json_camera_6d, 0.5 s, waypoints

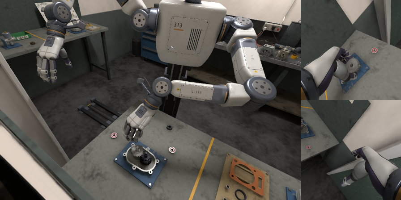R -368 -114 600, -7 75 66, -18 64 -74, 96, tips 15 -12 123, 21 106 124, 4 106 125, -13 107 122, -28 104 102. L -60 130 601, -7 75 66, 75 -40 53, 52, tips 15 -15 124, 21 -81 125, 3 -82 125, -12 -75 122, -28 -78 109. Base. Camera 607, 7 -75 -66
{"right": {"position": [-0.368, -0.114, 0.600], "rotation": [0.982, 0.168, -0.090, -0.178, 0.643, -0.745], "gripper": 0.096, "thumb": [0.015, -0.012, 0.123], "index": [0.021, 0.106, 0.124], "middle": [0.004, 0.106, 0.125], "ring": [-0.013, 0.107, 0.122], "little": [-0.028, 0.104, 0.102]}, "left": {"position": [-0.060, 0.130, 0.601], "rotation": [-0.656, -0.533, 0.534, 0.752, -0.398, 0.525], "gripper": 0.052, "thumb": [0.015, -0.015, 0.124], "index": [0.021, -0.081, 0.125], "middle": [0.003, -0.082, 0.125], "ring": [-0.012, -0.075, 0.122], "little": [-0.028, -0.078, 0.109]}, "base": [0.000, 0.000, 0.000]}

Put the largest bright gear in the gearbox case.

{"right": {"position": [-0.368, -0.114, 0.600], "rotation": [0.982, 0.168, -0.090, -0.178, 0.643, -0.745], "gripper": 0.096, "thumb": [0.015, -0.012, 0.123], "index": [0.021, 0.106, 0.124], "middle": [0.004, 0.106, 0.125], "ring": [-0.013, 0.107, 0.122], "little": [-0.028, 0.104, 0.102]}, "left": {"position": [-0.049, 0.166, 0.553], "rotation": [-0.667, -0.523, 0.530, 0.742, -0.405, 0.534], "gripper": 0.037, "thumb": [0.016, -0.040, 0.119], "index": [0.020, -0.067, 0.123], "middle": [0.004, -0.073, 0.124], "ring": [-0.012, -0.075, 0.121], "little": [-0.027, -0.078, 0.109]}, "base": [0.000, 0.000, 0.000]}
